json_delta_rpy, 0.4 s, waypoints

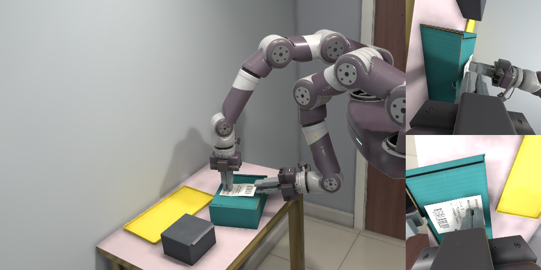R 532 -61 87, 2 0 -100, 98 -20 2, 5. L 428 -20 106, 96 -22 -17, 17 -4 98, 13. Base. Camera 410 1091 777, 15 -91 -39, -99 -11 -12

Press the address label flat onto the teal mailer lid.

{"right": {"position": {"x": -17.8, "y": 3.7, "z": 12.1}, "rotation": {"roll": 0.1, "pitch": 0.3, "yaw": 0.0}, "grip": 0.08}, "left": {"position": {"x": 12.1, "y": 69.0, "z": 15.7}, "rotation": {"roll": 0.0, "pitch": -0.1, "yaw": 0.0}, "grip": 0.53}, "base": {"forward": 0.2, "left": 0.1, "turn_left": 0.0}}
